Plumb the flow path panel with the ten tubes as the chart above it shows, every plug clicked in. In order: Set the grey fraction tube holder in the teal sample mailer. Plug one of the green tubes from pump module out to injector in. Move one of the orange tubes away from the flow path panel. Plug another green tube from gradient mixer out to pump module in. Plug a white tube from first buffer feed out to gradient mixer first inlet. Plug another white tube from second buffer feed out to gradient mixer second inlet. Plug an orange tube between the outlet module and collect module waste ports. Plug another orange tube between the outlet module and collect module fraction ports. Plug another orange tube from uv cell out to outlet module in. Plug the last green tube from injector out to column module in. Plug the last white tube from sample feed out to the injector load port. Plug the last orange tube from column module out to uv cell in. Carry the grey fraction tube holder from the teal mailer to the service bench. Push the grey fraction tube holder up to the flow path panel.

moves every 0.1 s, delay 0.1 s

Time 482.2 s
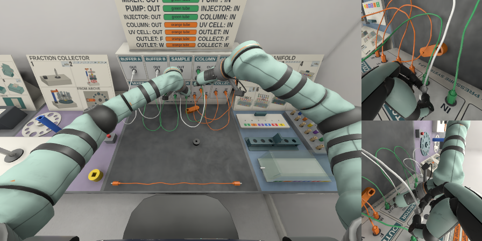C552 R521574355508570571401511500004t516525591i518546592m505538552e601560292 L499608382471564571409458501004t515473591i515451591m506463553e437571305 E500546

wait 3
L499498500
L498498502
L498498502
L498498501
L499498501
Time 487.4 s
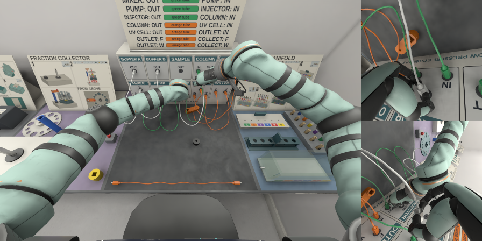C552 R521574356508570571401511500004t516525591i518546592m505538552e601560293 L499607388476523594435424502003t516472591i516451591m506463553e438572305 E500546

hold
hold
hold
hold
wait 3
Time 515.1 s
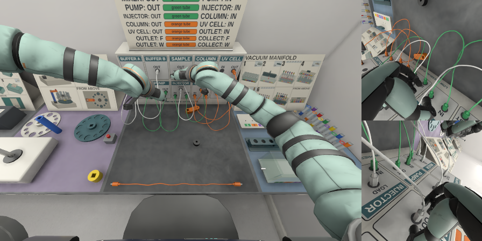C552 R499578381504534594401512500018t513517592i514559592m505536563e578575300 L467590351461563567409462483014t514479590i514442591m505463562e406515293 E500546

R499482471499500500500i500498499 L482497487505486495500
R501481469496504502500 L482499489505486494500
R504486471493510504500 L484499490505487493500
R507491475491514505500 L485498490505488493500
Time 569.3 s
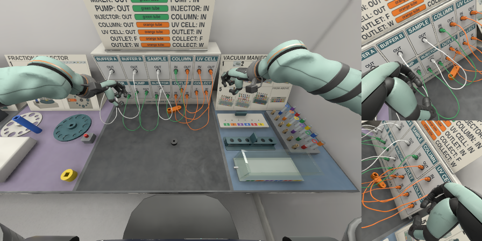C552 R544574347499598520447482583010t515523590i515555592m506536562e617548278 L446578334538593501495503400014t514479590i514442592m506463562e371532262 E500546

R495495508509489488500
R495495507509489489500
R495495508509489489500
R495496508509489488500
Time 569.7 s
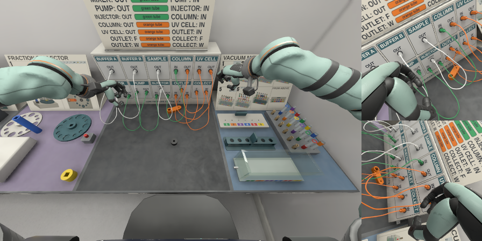C552 R542572352513593536429484568010t515523590i515555592m506536562e614549281 L446578334538593501495503400014t514479590i514442592m506463562e371532262 E500546

R496496508510489488500
R495495507509489489500
R495495507509489489500
R496496508509489488500
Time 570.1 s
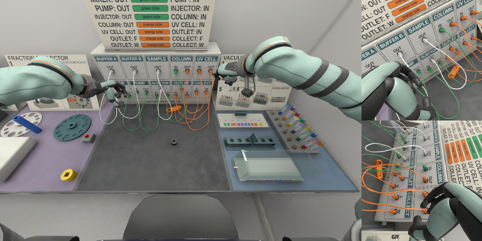C552 R540571357521583551416489553010t515523590i515555592m506536562e612550284 L446578334538593501495503400014t514479590i514442592m506463562e371532262 E500546

R496497508509489488500
R496496508509489489500
R496496507509488489500
R496496507509489488500
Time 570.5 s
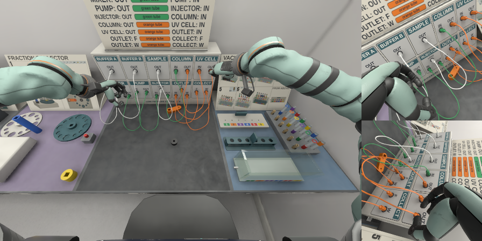C552 R539569361525571566407499536010t515523590i515555592m506536562e610550286 L446578334538593501495503400014t514479590i514442592m506463562e371532262 E500546

R496496508509489489500
R497496508509489489500
R497497508509489488500
R497497509509489488500
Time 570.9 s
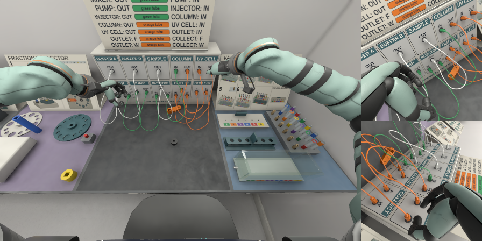C552 R537568366525557579403513521010t515523590i515555592m506536562e608551288 L446578334538593501495503400014t514479590i514442592m506463562e371532262 E500546

R497498510509489489500
R497501512509489489500
R498505515509489488500
R500509519509489489500
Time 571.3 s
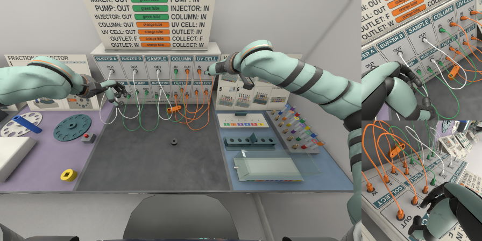C552 R536569372520543588404527509010t515523590i515555592m506536562e606552289 L446578334538593501495503400014t514479590i514442592m506463562e371532262 E500546

R501512520508490490500
R501514519507492492500
R500515513504495495500
R500514508502498498500
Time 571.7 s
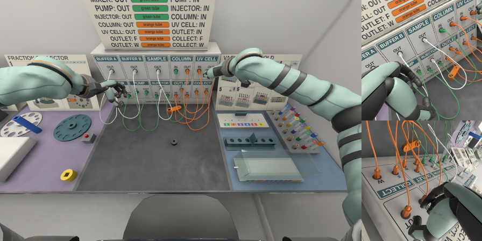C552 R536576381513533594407538500010t515523590i515555592m506536562e604556291 L446578334538593501495503400014t514479590i514442592m506463562e371532262 E500546

R500512504
R501509502
R500504501
hold
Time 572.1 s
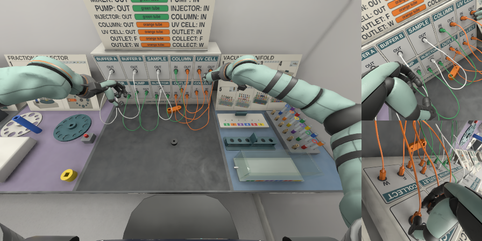C552 R536580382513532594407538500010t515523590i515555592m506536562e603558292 L446578334538593501495503400014t514479590i514442592m506463562e371532262 E500546

hold
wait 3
R502498499
hold
hold
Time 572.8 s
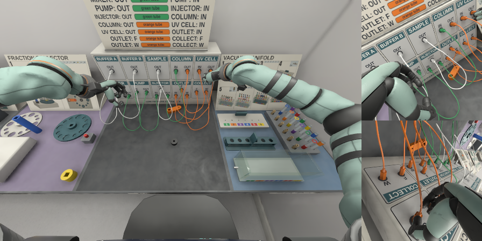C552 R536579382513532594407538500010t515523590i515555592m506536562e603558291 L446578334538593501495503400014t514479590i514442592m506463562e371532262 E500546

hold
Rt500505500i500495500
R500498500
Ri500495500
hold
Rt500501500
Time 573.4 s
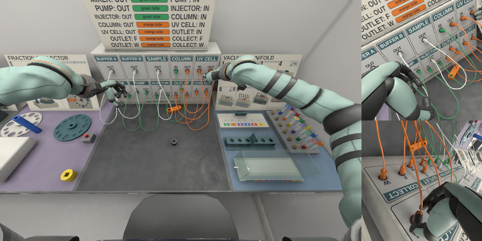C552 R536579383513532594407538500002t515528590i515550592m506536562e603558292 L446578334538593501495503400014t514479590i514442592m506463562e371532262 E500546

R500498499t500501500
R500498501t500499499i500498498
R500498502t500504498i501494497m500500498
R500499501t500501500i500501500m499500500
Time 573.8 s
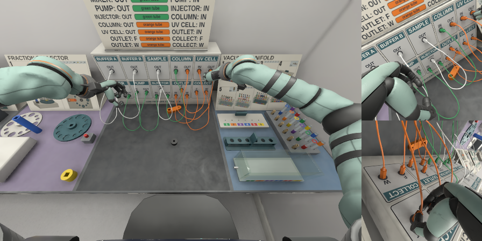C552 R536579384513532594407538500000t515529590i516548591m506536562e602558292 L446578334538593501495503400014t514479590i514442592m506463562e371532262 E500546

R501499500i500502501
R501498500t500500501m500500501
R501498501
R501499503t500499501i499501501
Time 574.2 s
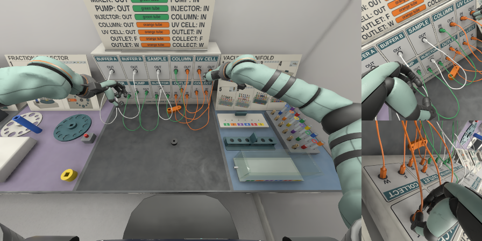C552 R536579384513532594407538500000t515530590i516549591m505536562e602558293 L446578334538593501495503400014t514479590i514442592m506463562e371532262 E500546

R501499504t500499502
R501500505
R501500506
Ri499501502
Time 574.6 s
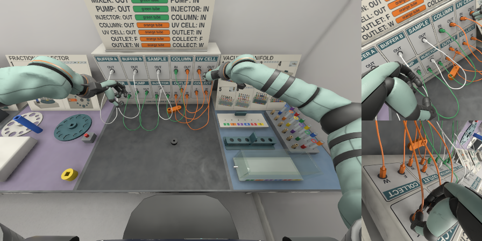C552 R536579385513532594407538500000t515531590i515549591m505536562e601558294 L446578334538593501495503400014t514479590i514442592m506463562e371532263 E500546

Rt499498502
hold
Rt498498503i499502502
Rt498494503i499506502
R501500503t498487503i498512502
R501500501t498485503i498514501
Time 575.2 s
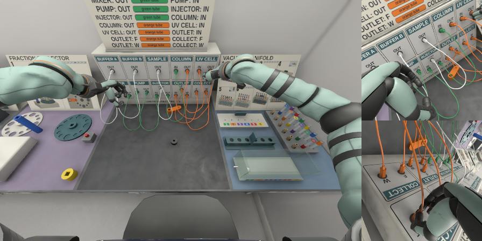C552 R536579385513532594407538500006t515527590i514556592m505536562e601558294 L446578334538593501495503400014t514479590i514442592m506463562e371533263 E500546

R501499500t497484503
R500497496t499494500i500501499
R500495489t500502498i500497499
R500493483t501505498
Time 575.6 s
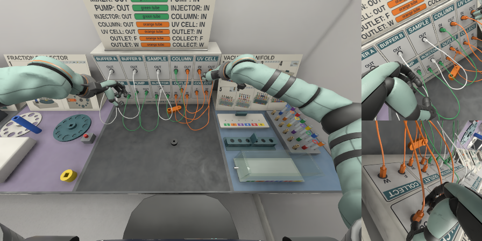C552 R536579382513532594407538500019t513517591i514560592m505536562e602558291 L446578333538593501495503400014t514479590i514442592m506463562e371532261 E500546

R499486475i500498500
R497481470499501501500
R499481470496505505500i500499500
R501484473493508509500
